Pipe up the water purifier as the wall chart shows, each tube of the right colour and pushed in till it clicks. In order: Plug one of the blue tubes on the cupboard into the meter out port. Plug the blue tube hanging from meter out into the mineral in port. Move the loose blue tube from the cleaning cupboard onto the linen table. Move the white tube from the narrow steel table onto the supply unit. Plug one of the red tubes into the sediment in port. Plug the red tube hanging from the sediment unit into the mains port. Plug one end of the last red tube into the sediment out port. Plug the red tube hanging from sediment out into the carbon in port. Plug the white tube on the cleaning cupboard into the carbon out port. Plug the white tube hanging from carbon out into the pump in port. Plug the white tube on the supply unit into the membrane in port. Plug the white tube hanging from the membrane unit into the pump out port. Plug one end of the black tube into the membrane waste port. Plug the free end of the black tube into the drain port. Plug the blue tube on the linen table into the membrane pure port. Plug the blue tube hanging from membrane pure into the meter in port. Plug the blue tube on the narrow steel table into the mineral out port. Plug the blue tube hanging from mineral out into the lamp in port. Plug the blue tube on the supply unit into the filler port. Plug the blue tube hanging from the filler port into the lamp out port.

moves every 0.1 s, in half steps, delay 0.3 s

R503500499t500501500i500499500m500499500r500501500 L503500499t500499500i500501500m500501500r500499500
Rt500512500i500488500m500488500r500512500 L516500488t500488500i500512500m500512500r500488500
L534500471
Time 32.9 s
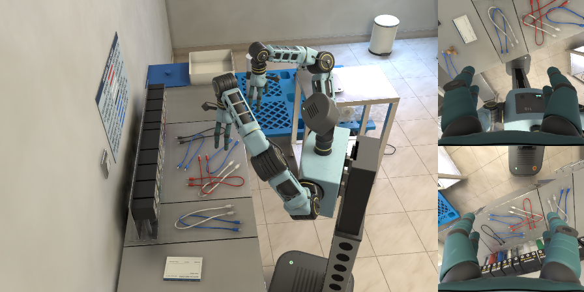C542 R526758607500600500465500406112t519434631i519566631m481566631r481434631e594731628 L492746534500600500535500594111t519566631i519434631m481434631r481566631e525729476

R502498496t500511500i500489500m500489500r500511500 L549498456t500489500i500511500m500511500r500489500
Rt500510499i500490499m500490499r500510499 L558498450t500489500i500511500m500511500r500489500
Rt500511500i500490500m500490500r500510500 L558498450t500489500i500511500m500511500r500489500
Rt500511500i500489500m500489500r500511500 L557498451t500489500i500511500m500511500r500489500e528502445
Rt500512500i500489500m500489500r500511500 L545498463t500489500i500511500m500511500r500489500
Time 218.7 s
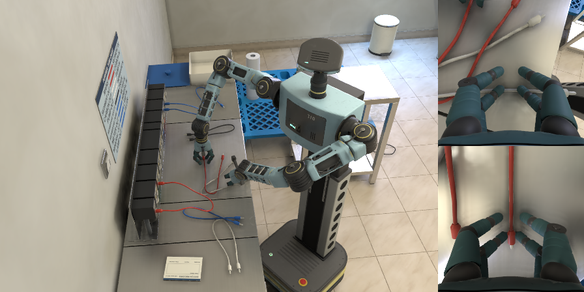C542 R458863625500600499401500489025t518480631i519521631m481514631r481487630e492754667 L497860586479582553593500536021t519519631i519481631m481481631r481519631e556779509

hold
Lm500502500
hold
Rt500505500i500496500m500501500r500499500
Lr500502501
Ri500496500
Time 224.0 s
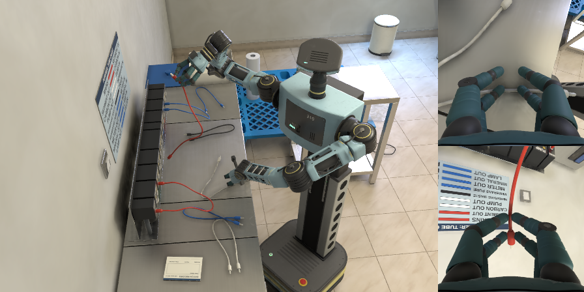C542 R446721592423553465541500409003t518489630i519508630m481512630r481487630e487748662 L497860586480582553593500536021t519519631i519481631m481481631r481519631e556779509

hold
hold
hold
L505480496
L507456492
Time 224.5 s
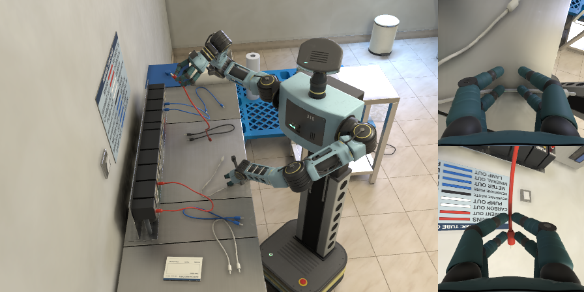C542 R446721593423553466540500409003t518489630i519508630m481512630r481487630e487748662 L497860586480582553593500536021t519519631i519481631m481481631r481519631e556779509

L508438490
L508432490
L513422493
L515410497
L523386496
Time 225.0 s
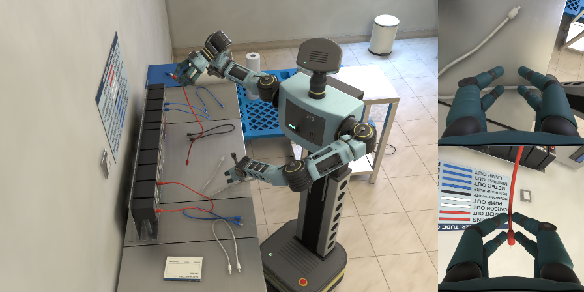C542 R446721593423553466541500409003t518489630i519508630m481512630r481487630e487748662 L497853584479582553593500536021t519519631i519481631m481481631r481519631e556775505

L531366490
L542358469498498499500e527400442
Re507496508 L554364448497490496500e543396435
L561370431492472493500
L565374424489456491500
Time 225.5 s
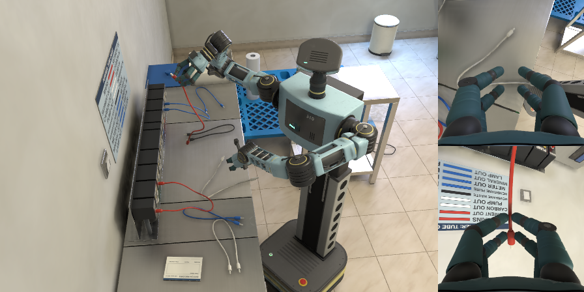C542 R446721593423553466541500409003t518489630i519508630m481512630r481487630e487748662 L501829582479582553593501536021t519519631i519481631m481481631r481519631e556759497

L566376422485444490500
L564378421484438487500
L564378421485438482500
L562378420487438482500e594410488
L562378420487438482500
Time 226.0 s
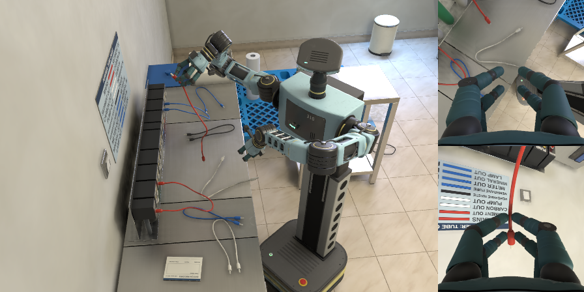C542 R446721592422553466541500409003t518489630i519508630m481512630r481487630e488748663 L514800566469586539579501561021t519519631i519481631m481481631r481519631e569732484

R505504498500502500500 L562378420488436480500
R513528501500506500500 L562378420491436479500
R521560500501512498500 L562378420494438478500
R531596501504520489500 L563376418495438477500
R537622500508524477500 L563376418496438477500e571468512
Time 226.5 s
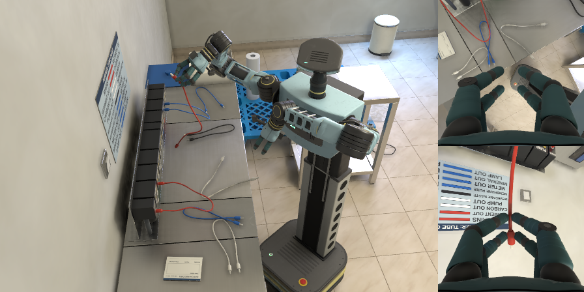C542 R446722592422553466540500408003t518489630i519508630m481512630r481487630e488748663 L527773547467593515541500591021t519519631i519481631m481481631r481519631e590712480

R539636499511528463500 L562376418499436477500e564470517
R538640498513530452500 L560378417499436477500e554474518
R535642494512530445500 L560378417502436476500e542478519
R533642493510528441500 L560378417504436477500e535480519
R532640492508524440500 L562376418507436479500e528480520
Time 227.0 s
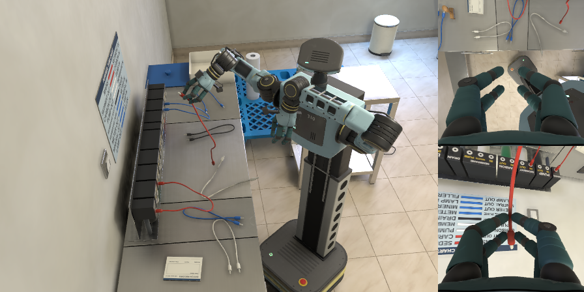C542 R453746593427566482524499403003t518489630i519508630m481512630r481487630e496745670 L540746528479598499493499600021t519519631i519481631m481481631r481519632e608705480

R533640491507520442500 L562380420506438481500e523476529
R532640488505514441500 L557396431506446481500e533456560
R530640487504508443500 L545416443506458485500e541440591
R526640487502504446500 L529444464504472493500e535450581
R519640483502500451500
